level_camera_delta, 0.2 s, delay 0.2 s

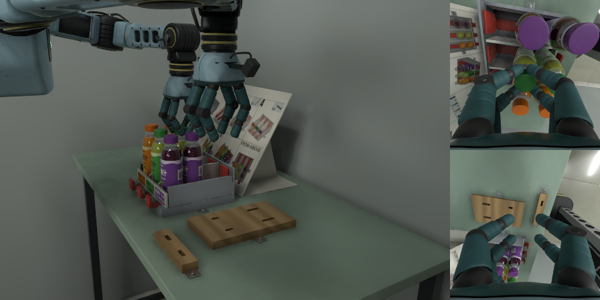R -10 152 670, 0 100 1, -77 0 -64, 30, tips 18 -23 131, 19 23 131, -19 23 131, -19 -23 131. L -107 216 960, -2 100 2, -79 0 -61, 3, tips 19 9 130, 19 -9 130, -19 -13 131, -19 14 131. Base. Camera 397, 0 27 96, 100 -1 0

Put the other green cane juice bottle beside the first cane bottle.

R500500500500500500499i500500500m500500500r500500500 L500500500500500500510t500507501i500494501m500497499r500503500 B500500500
